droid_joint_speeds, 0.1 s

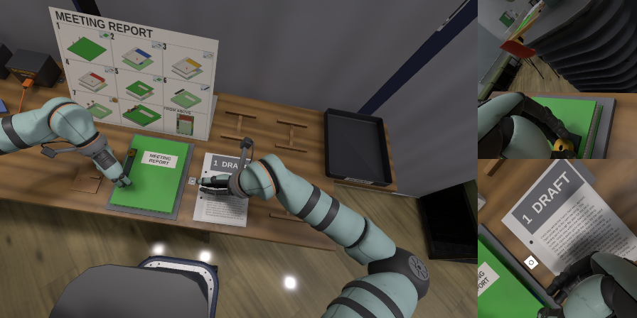R joints 49 64 -47 126 -115 75 -47, 396 -90 110, 1 94 -34, 0 -34 -94, 15, tips 13 26 104, 18 53 105, 3 53 105. L joints 55 55 -54 106 -103 91 82, 392 137 46, 0 0 -100, 56 83 0, 12, tips 12 -24 104, 18 -47 104, 4 -50 104. Torso joints 223. Base. Camera 212 -136 679, 43 -5 -90, 12 -99 12

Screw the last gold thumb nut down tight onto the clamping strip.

[0.00, 0.00, 0.00, 0.01, -0.01, 0.00, 0.01, 0.81, 0.000, 0.000, 0.000, 0.000, 0.000, 0.000, 0.000, 0.000, 0.000, 0.80, -0.29, -0.86, -0.46, -0.03, 0.92, -2.05, 1.00, 0.000, 0.000, 0.000, 0.000, 0.000, 0.000, 0.000, 0.000, 0.000, 0.000, 0.000, 0.000, 0.00]
